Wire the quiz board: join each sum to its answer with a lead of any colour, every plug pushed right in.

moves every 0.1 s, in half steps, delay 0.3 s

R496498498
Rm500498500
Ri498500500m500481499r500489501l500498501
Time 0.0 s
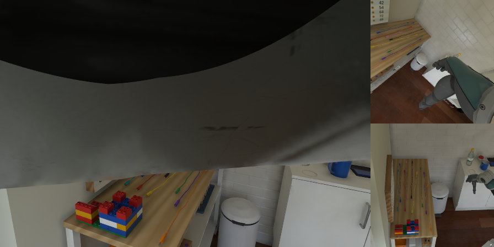C515 R558514377499600499513501599096t515488623i521606624m504606625r487607622l472604602e585522301

Ri496500500m500456485r500458494l502476507
Ri495500500m502445462r502437467l506446496
Rm502459456r503449447l507439468
R499500498i498500500m502482469r502477457l505461455
Rl501489465
Rm500499494r500500496l500500486
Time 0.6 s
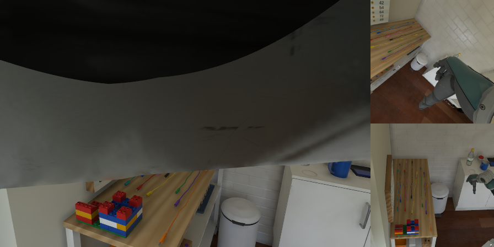C515 R558514377499600499513501599076t515488623i517605624m505553599r488550602l476562606e585522301

Ri500499500m500500495r500501495l500501493
R494498490t500506501i500494501
R490498480t500511501i500489501
R492500479t500512501i500486498e513498490
Rt500511499i499486492
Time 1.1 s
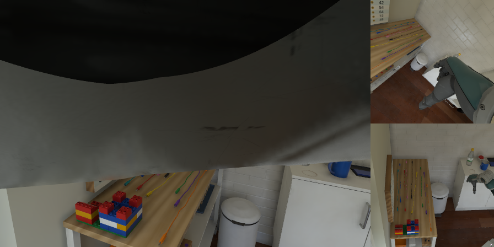C515 R558514377499600499513501599071t515488623i516604624m506543575r490540568l478538561e585522301

Rt500511494i500486485
Rt500512485i501489485
Rt500511484i501490491
R496498498t500509488i501490497
Rt501511495i501489500
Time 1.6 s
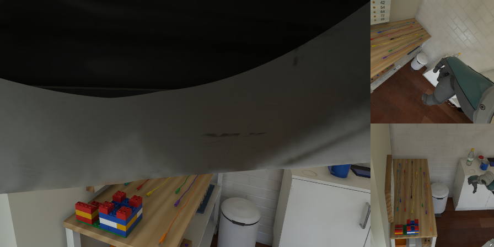C515 R558514375499600499513501599039t515507621i515580613m506543574r490540566l478539559e587521300

Rt502510498i501495500 B501498502
Rt501508500i500499500 B505494507
Rt500503498i501495497m500500499r500500499 B511487514
Rt499495500i500497500m500500501r501500500 B517479522
Rt501500500m500500501r501500500 B522472530
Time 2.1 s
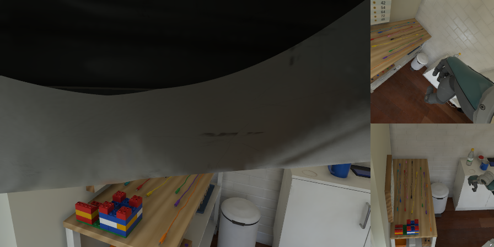C515 R557514375499600499512501599016t517524606i517567608m506543574r490540566l478539559e587521300

Rt501503501r500500501 B528467537
Rt501504500r499500500 B532462543
Rt500502499i501497499 B536458548
Rt501510496i502490495m500500498r500500497l501501498 B540454552
Rt500501500i500501500m500501500r501500500l501500500 B543451555
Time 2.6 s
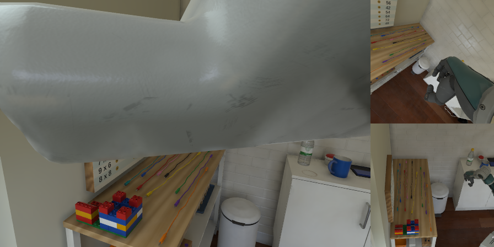C515 R557514389499600499502501600013t517526607i517565608m506543574r490540566l478539559e593521315

Rt500500501i499503501r500500501 B545449558
Rm500500501 B546448560
Rl500500501 B546447560
Ri500501500 B546447560
B545449558
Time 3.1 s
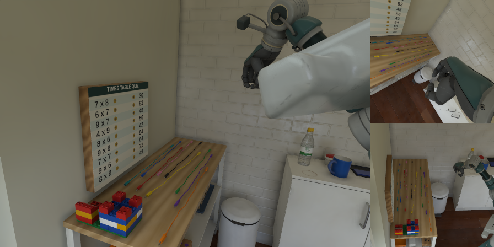C515 R551514417499600499482501598009t518530606i518564607m506544574r490540566l479539559e601521351

B543451556
B540454552
B536457548
B532462543
B527467537
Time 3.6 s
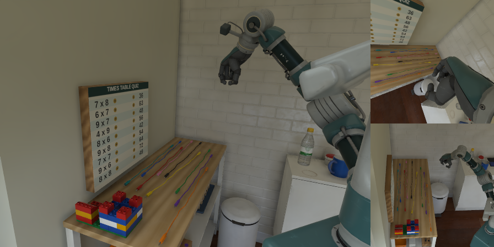C515 R538514445500600499461501592010t518529606i518565608m506543574r490540566l479539560e602521392

B523473530
B517479523
B511486516
B505493508
B501497504
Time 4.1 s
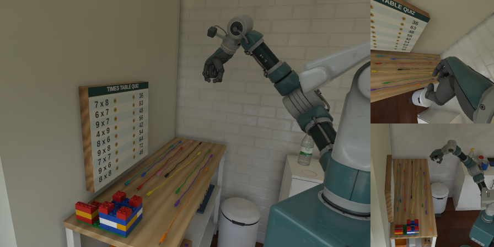C515 R527514461500600499448501585010t518529606i518565608m506543574r490540566l479539560e597521419

B499495507
B499489516
B499482526
B499476534
B499471541
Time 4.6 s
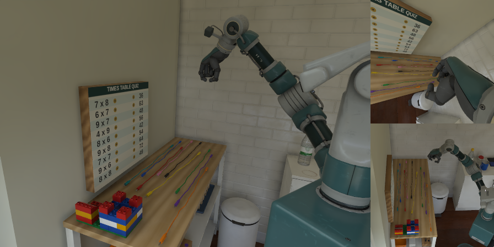C515 R524513462500600499445501583010t518529606i518565608m506543574r490540566l479539560e595521425

B499466548
B498462555
B498458561
B499454566
B499451571
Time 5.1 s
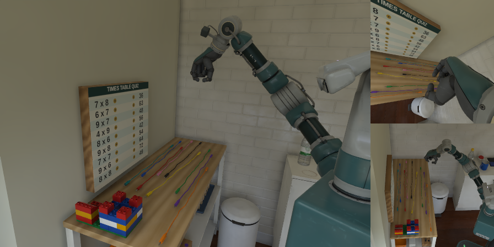C515 R516514461500600499433501574010t518529606i518565608m506543574r490540566l479539560e592521433

B499448575
B499446579
B499444581
B499443583
B499443583
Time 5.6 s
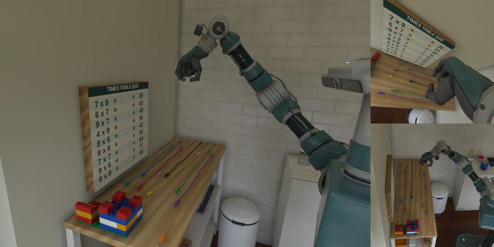C515 R502514455500600499416501555010t518529606i518565608m506543574r490540566l479539560e584521448

B500443583
B500443582
B499444581
B499447578
B499449574
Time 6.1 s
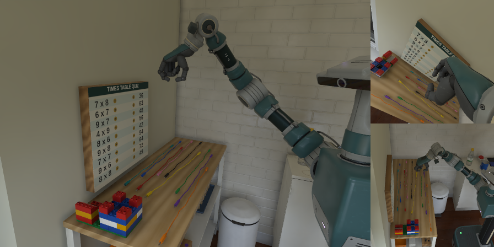C515 R489514444501600499403501526010t518529606i518565608m506543574r490540566l479539560e568521461

B499452570
B498455566
B498459560
B498463553
B499468546
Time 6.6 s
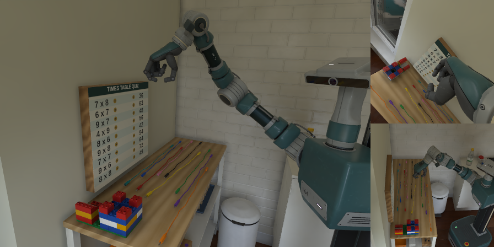C515 R480514430501600499400501498010t518529606i518565608m506543574r490540566l479539560e551521470

B499473539
B499479532
B499484524
B499490515
B499495507
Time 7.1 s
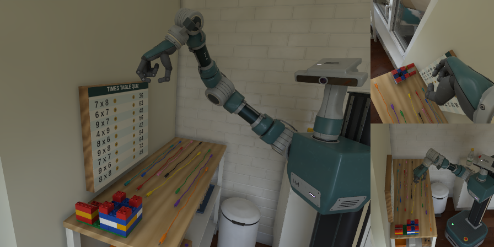C515 R476514421501600500402501480010t518529606i518565608m506543574r490540566l479539560e539521472

hold
hold
hold
hold
R502494499
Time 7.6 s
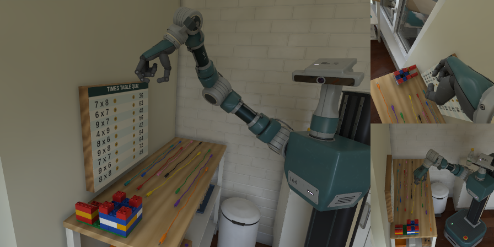C515 R476514418501600500403501476010t518529606i518565608m506543574r490540566l479539560e535521472

R503482498e500484500
R505466497e498468501
R504454500e500458500
R502450499e501456495
R503450498e500456493
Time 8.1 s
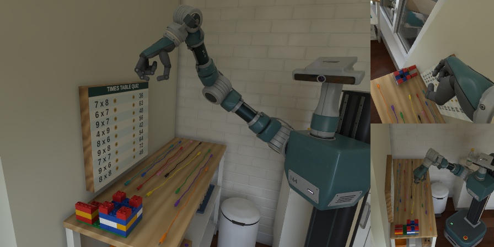C515 R476511418501600500403501476010t518529606i518565608m506543574r490540567l479539560e536520472

R503454498e501458497
R503458498e500460500
R503460498e498462501
R503460498e498462501
R503460498e498462501
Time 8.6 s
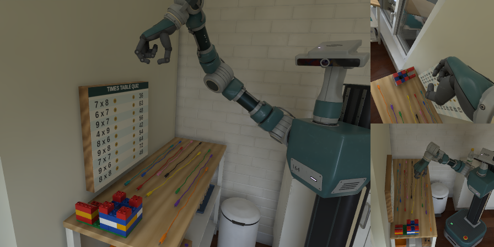C515 R476499418501600500403501476010t518529606i518565608m506543574r490540566l479539560e536508471

R503458498e499460498
R503460498e497462499
R503460498e498462501
R503466498e496466505
R503476498e495474508
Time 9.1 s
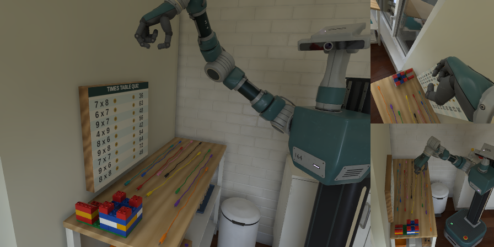C515 R476488418501600500403501476010t518529606i518565608m506543574r490540567l479539560e536497471

hold
hold
hold
hold
hold
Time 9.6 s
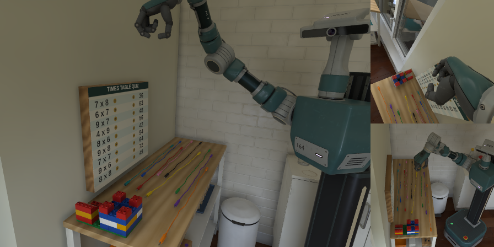C515 R476482418501600500403501476010t518529606i518565608m506543574r490540567l479539560e535489473

R503500498
R501506497500504500500
R496514498500512500500
R493524500500518500500
R490536499498524501500e497510514
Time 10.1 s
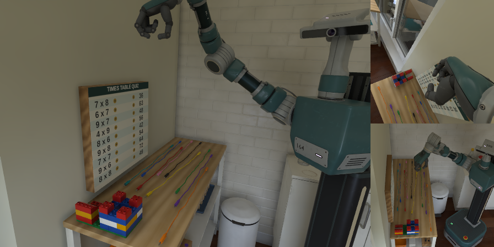C515 R476482418501600500403501477010t518529606i518565608m506543574r490540567l479539560e535489473

R487548498498530501500e496512516
R488560500497534502500e494516517
R486572499498538504500e492520518
R483584503496542505500e492522518
R485594506496544505500e493526523
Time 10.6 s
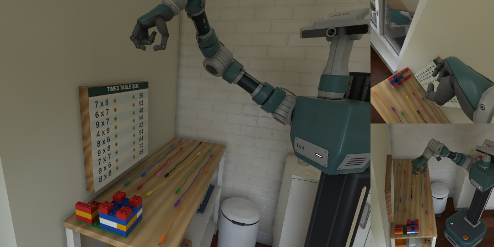C515 R473492418500600498400500498010t518529606i518565608m506543574r490540566l479539560e534491475

R490606511495544508500e494526525
R494614513495544508500e495526526
R500622519493544509500e495528526
R506628522493542509500e496532528
R515632529492540510500e497530527
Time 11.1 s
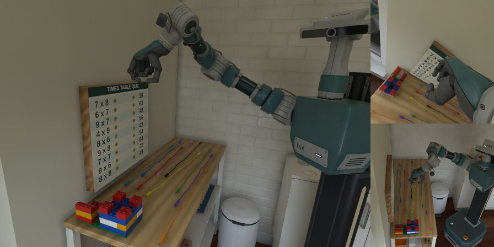C515 R468517420494600496407496537010t518529606i518565608m506543574r490540567l479539560e533497481

R524628532492538510500e500528528
R532626534491534508500e499528526
R540620537491532505500e501526525
R546610538491530505500e502524522
R548600537491528505500e502526522
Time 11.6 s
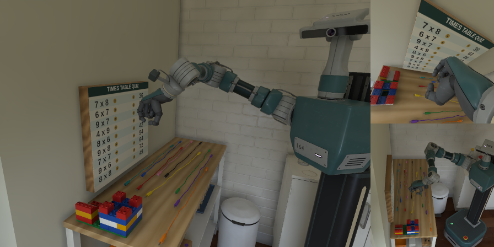C515 R471552428483598493428492569010t518529606i518565608m506543574r490540567l479539560e532505489

R550588533492524502500e502520520
R549574531492520502500e504518519
R544560527494518501500e504514514
R537546522496514500500e503514512
R527532514497510499500e501508506
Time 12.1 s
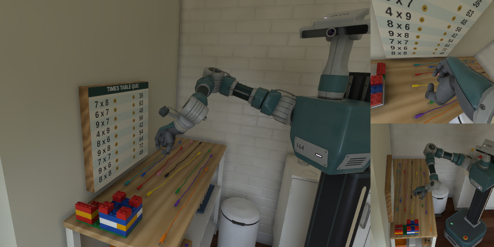C515 R482580437476597490448496585010t518529606i518565608m506543574r490540567l479539560e532511495

R518518508497506499500
hold
R504500500
hold
hold
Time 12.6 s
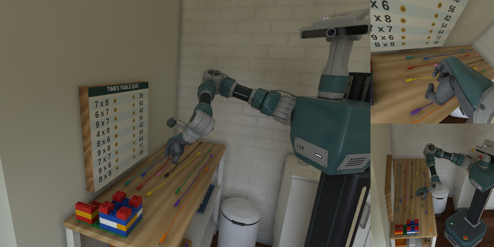C515 R490590442475596489456499590010t518529606i518565608m506543574r490540567l479539560e533514497

hold
R502498499
hold
R503496498
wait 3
R488506507500490500500
R470516516502478499500
R449526528502466499500
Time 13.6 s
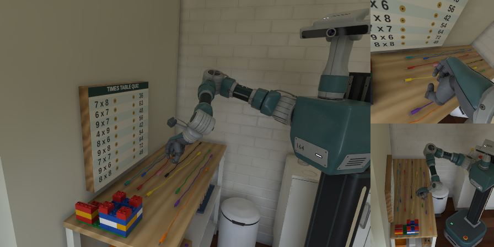C515 R490589442475596489456499590010t518529606i518565608m506543574r490540567l479539560e533514498

R436530533502456499500e527540556
R429532537501450497500
R429534537500450500500
R430534535500450500500e525532539
R434536534500450500500e520536530
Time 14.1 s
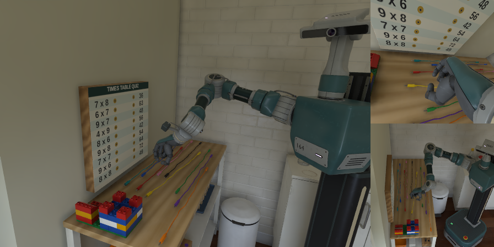C515 R478596448480597484433499574010t518529606i518565608m506543574r490540567l479539560e537519506

R447542529500458500500e510532517
R466548518501470502500
R485544506501482502500
R497536499500490500500
R501518497498494501500
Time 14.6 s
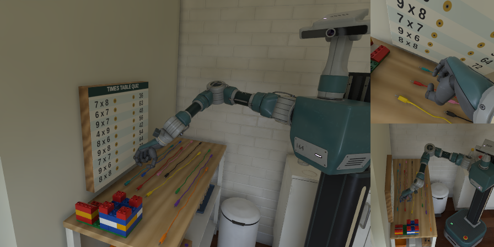C515 R461607457491597478408500540010t518529606i518565608m506543574r490540567l479539560e542527514

hold
hold
hold
R504516484
R505536469
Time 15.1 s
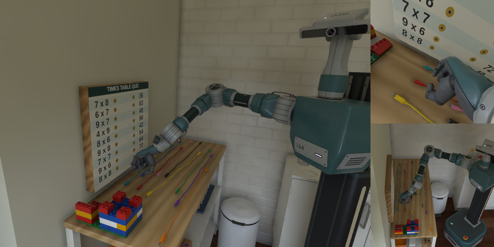C515 R460613458492597477406500533010t518529606i518565608m506543574r490540567l479539560e541530513

R504544463
R503540466
R504524479
R502508492
hold
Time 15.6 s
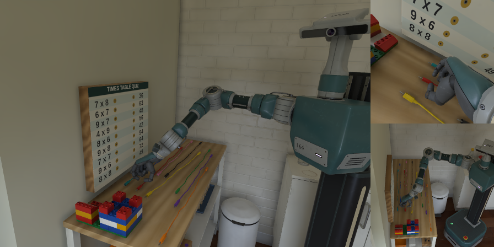C515 R460621452492597477406500533010t518529606i518565608m506543574r490540567l479539560e538533509

hold
R502500499
R501504502
R499508503
R499508503
R500506500
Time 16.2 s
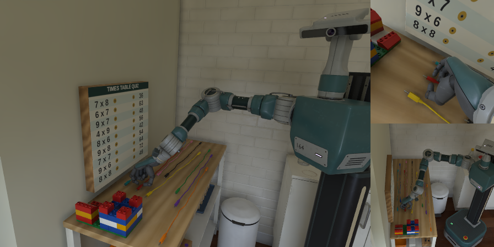C515 R460623450492597477406500533010t518529606i518565608m506543574r490540567l479539560e536535507

R498504501
R498504501
R499506503
R499506503
R499504503
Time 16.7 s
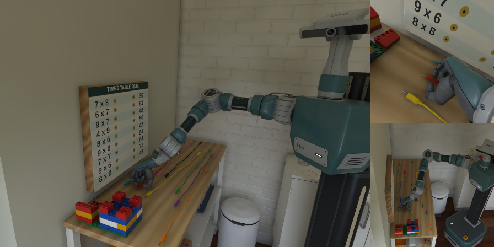C515 R459625451492597477406500533010t518529606i518565608m506543574r490540567l479539560e536537507

R498504501
R498506501
R499506503
R499506503
R499506503
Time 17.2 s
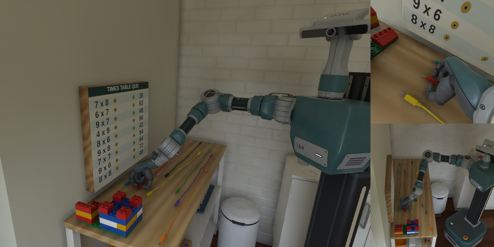C515 R458627452492597477406500533010t518529606i518565608m506543574r490540567l479539560e536537506

R502498499
R503498498
hold
hold
hold
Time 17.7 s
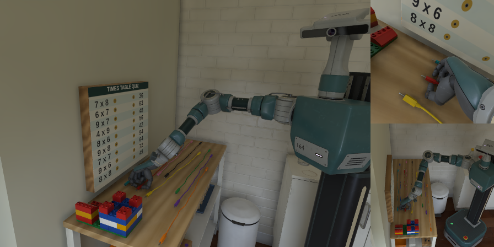C515 R458628452492597477406500533010t518529606i518565607m506543574r490540567l479539560e535538506

hold
R503500498t499499501
R503502498t499502501i500498501
Rt500504500i500495500
hold
Rt500503500i500495500
Ri501495500
Rt500502500
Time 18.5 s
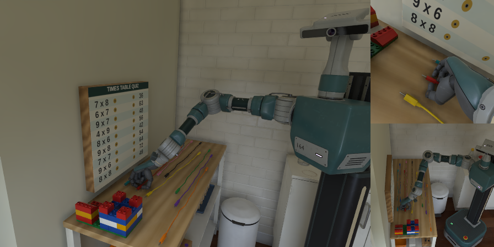C515 R458628452492597477406500533006t518532606i518562608m506543574r490540567l479539560e535538506

Rt500502500i501495500
Rt500503498i500496498r500500499
R503502498t501512493i502488492m500500498r500500497l500501498
Rt503520487i504481486m500500497l501500497
Rt503520488m500500497r500500497l501500497
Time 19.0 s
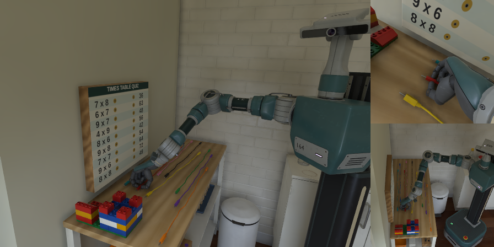C515 R458628452492597477406500533001t518534606i519557608m506543574r490540566l479539560e535538506

Ri503482489m500500497r500500497l501500497
Ri504481488m500500497r500500497
Rt503520488m500500497r500500497l500500498
Rt503521487i504480486m500500497r500500497l500500498
R502500499500502500500t503520488i504481487m500500497l500501498
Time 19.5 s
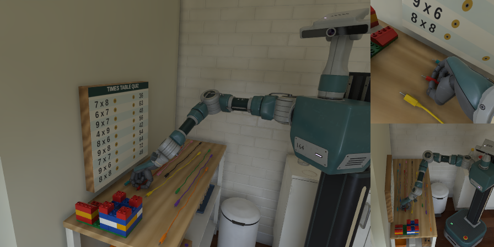C515 R458628452492597477406500533000t518536605i519556607m506543570r490540562l479539556e535538506

R502488499497506499500t502516491i503484490m500500497r500501497l500501498
R503470498495512499500t502513493i502487492m500500497l500501498
R505446492490520499500t502510495i502489494
R510434482485526498500t501505497i500494496m500501498r500501498l500501498
R517436458482530497500t501502499i499496498
